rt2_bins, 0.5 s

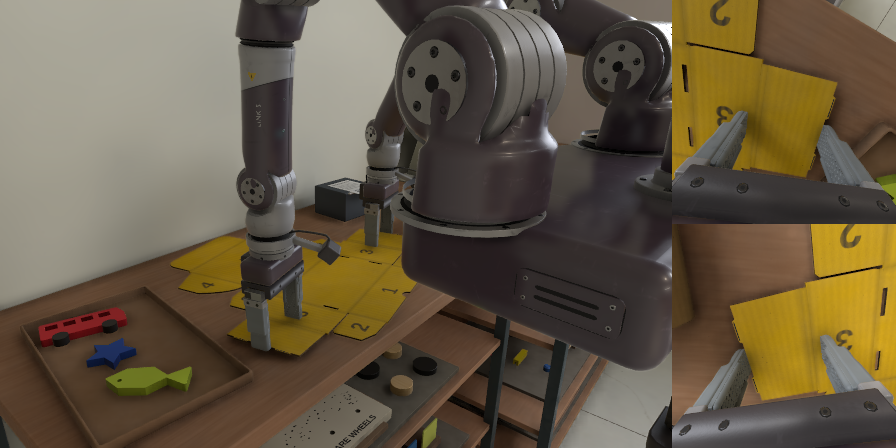R 539 -240 20, -1 3 -100, -36 93 3, 82. L 386 159 21, 0 -4 -100, -36 93 -4, 82. Base. Camera -163 557 428, 68 -65 -34, -69 -73 0

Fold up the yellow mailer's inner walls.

0 124 138 158 139 131 129 42 131 118 158 119 124 129 41 128 128 128
